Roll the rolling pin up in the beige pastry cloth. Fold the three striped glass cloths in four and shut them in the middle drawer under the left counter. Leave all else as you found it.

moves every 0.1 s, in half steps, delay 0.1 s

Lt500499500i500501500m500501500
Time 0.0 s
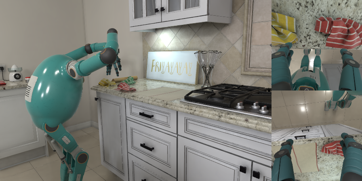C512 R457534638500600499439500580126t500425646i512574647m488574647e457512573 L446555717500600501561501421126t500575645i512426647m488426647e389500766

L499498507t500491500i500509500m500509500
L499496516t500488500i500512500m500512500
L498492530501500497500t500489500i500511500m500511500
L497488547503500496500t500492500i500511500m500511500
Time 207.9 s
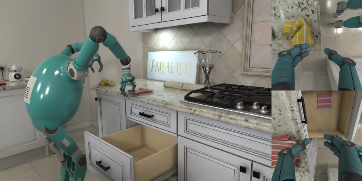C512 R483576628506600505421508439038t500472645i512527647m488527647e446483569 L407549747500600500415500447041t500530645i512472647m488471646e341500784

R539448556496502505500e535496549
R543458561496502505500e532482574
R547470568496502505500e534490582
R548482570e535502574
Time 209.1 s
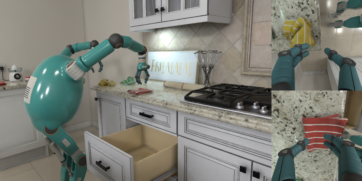C512 R507564664500600500421500439038t500472645i512527647m488527647e466491603 L407549747500600500415500447041t500530645i512472647m488471646e341500784

R512504514499502498500e512520510
R507502505
hold
hold
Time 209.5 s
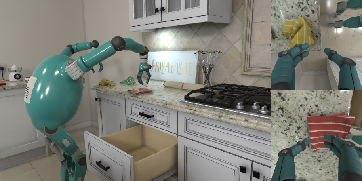C512 R510565668500600500420500439038t500472645i512527647m488527647e468495606 L407549747500600500415500447041t500530645i512472647m488471646e341500784

hold
R503504505t500503500i500497500m500497500e509516500
R507508510499500503500t500506499i500495499m500495499e514528504
R510514511t500502500i500497500m500497500e518536509
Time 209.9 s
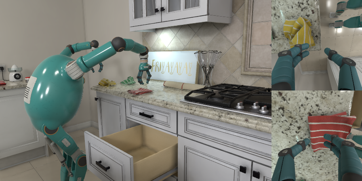C512 R510566668500600500420500439036t500473645i512526647m488526647e469496606 L407549747500600500415500447041t500530645i512472647m488471646e341500784

R507514514496500502500t500506499i500495499m500494499e522550507
R508514511t500499500i500500501m500500501e526566502 Le500500500
R507512505498502501500m500501500e521566498 Le500500500
Rt500498501e512540496
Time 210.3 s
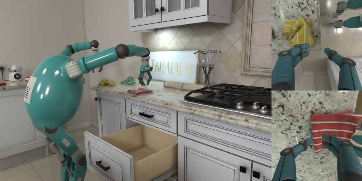C512 R512569671498600498421497439029t500476645i512522646m488522647e474507608 L407549747500600500415500447041t500530645i512472647m488471646e341500784

Ri500501500
hold
hold
hold
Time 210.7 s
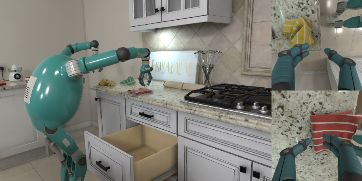C512 R512569671498600498420497440032t500475646i512524647m488524647e475512607 L407549747500600500415500447041t500530645i512472647m488471646e341500784

R502500499
R500500496 B501501500
R498500492 B503502500
R496500488 B506504500
R494500485 B507505500
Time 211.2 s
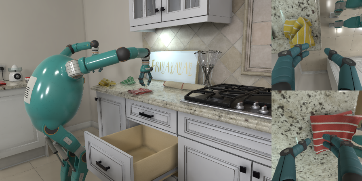C512 R512569671498600498420497439032t500475646i512524647m488524647e475512607 L407549748500600500415500447041t500530645i512472647m488471646e341500785

R492500481 B509506500
R491498478 B510507500
R491500475 B511508500
R492500472 B512508500
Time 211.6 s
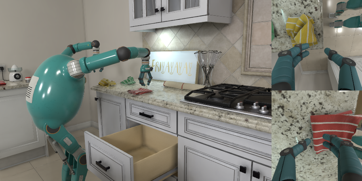C512 R512569671498600498421497439032t500475646i512524647m488524647e476511606 L408549752500600500415500447041t500530645i512472647m488471646e342500789

R491500471 B512509500
R490500472 B512509500
R490500472 B512509500
R490498473 B512508500
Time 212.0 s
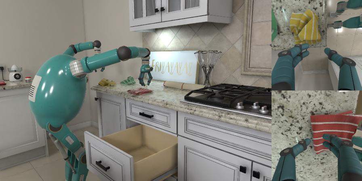C512 R512570671498600498420497440032t500475646i512524647m488524647e477510606 L410549758500600500415500447041t500530645i512472647m488471646e344500795

R491500475 B511507500
R493500479 B509506500
R494500480 B507506500
R494498485 B506505500
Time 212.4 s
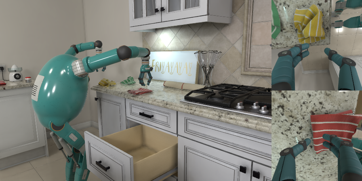C512 R512570671497600498420497439032t500475646i512524647m488524647e477509605 L412549764500600500415500447041t500530645i512472647m488471646e346500801

R495500491 B504503500
R500500496 B502501500
hold
hold
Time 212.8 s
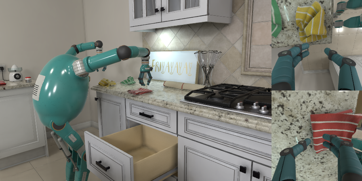C512 R512569672497600498421496439032t500475646i512524647m488524647e477509606 L413549767500600499415500447041t500530645i512472647m488471646e347500803

hold
hold
R503508505
R503516510499500503500
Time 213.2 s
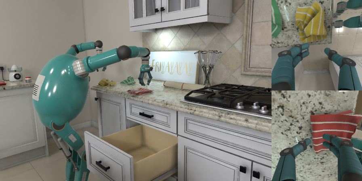C512 R512569671497600498420497440032t500475646i512524647m488524647e477509605 L413549766500600500415500447041t500530645i512472647m488471646e347500803

R504524512497500504500e503498523
R504526512497500504500e504494525
R502528508499500503500e501492520
R500530504e500492513
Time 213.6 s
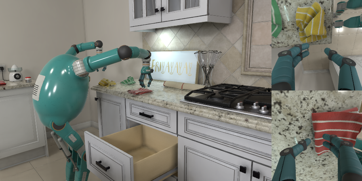C512 R513574673495600496420494440032t500475646i512524647m488524647e478509610 L413549766500600500415500447041t500530645i512472647m488471646e347500803

R501524502500498500500
R500520500
R499512498
hold
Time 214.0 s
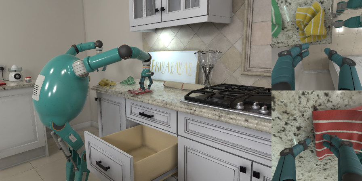C512 R513579674495600496421493439032t500475646i512524647m488524647e479508612 L413549766500600500415500447041t500530645i512472647m488471646e347500803

R500500500
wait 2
R500504500
R500506500e497490506
Re497490504
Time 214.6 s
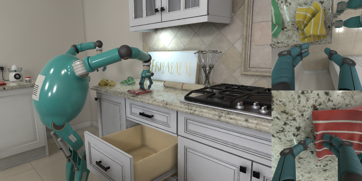C512 R513580674495600496421493439032t500475646i512524647m488524646e479508611 L413549766500600500415500447041t500530645i512472647m488471646e347500803

hold
hold
R497506499t500504500i500496500m500496500
R494506497t500505500i500495500m500495500
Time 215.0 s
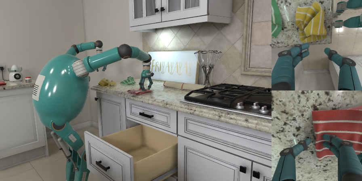C512 R513580674495600496421494439031t500475645i512524647m488524646e478507612 L413549766500600500415500447041t500530645i512472647m488471646e347500803

Ri500495500e498494501
R495506496t500505500i500495500m500496500
R493506495t500505500i500495500m500496500
R493504495t500505500i500495500m500496500
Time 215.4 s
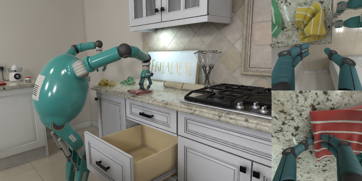C512 R512580673495600496421494439021t500480645i512518646m488519646e478506612 L413549766500600500415500447041t500530645i512472647m488471646e347500803

R495504496t500505500i500496500m500496500
R495504496t500505500i500496500m500497501
R495504496t500505500i500496500m500497501
R495504496t500505500i500496501m500496501
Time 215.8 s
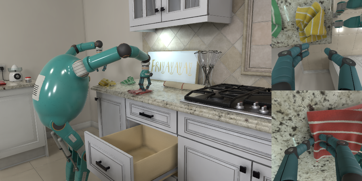C512 R511580672495600496421494439011t500486646i512513646m488514646e478506610 L413549766500600500415500447041t500530645i512472647m488471646e347500803

Rt500505500i500496501m500496501
Rt500506500i500495500m500495500
Rt500501499i500494499m500494499
R499508498i500493499m500493499
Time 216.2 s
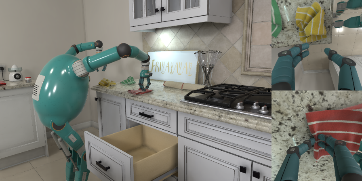C512 R510580672495600496421494439006t500488647i512511647m488511647e477506610 L413549766500600500415500447041t500530645i512472647m488471646e347500803

Ri500496499
Ri500499499m500494499
Rm500494499
Rt500506498i500495498m500495498
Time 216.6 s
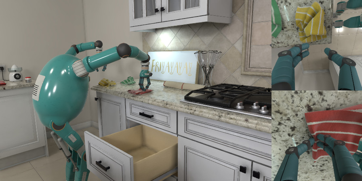C512 R510580672495600496421493439005t500486646i512509647m488508647e477506610 L413549766500600500415500447041t500530645i512472647m488471646e347500803

Rt500516493i500487495m500488495
Rt500525487i500480491m500481490
Rt500527484i500479489m500479488
Ri500480490
Rt500526485m500480489
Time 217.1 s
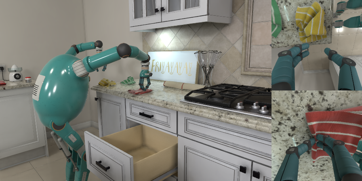C512 R510580672495600496421494439001t500488645i512506646m488506646e477506610 L413549766500600500415500447041t500530645i512472647m488471646e347500803

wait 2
R499504498
R499498498
R499490498502500499500
R496476497503500496500
R495464496504500495500
R492456493503502494500
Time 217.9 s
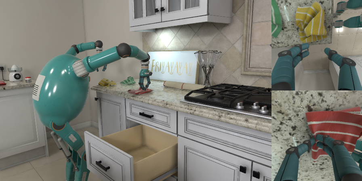C512 R510577672496600497421495439000t500488645i512505646m488506646e477505608 L413549766500600500415500447041t500530645i512472647m488471646e347500803

R489452492503500494500
R487450489505500493500
R485452485506500494500
R481454481504500495500
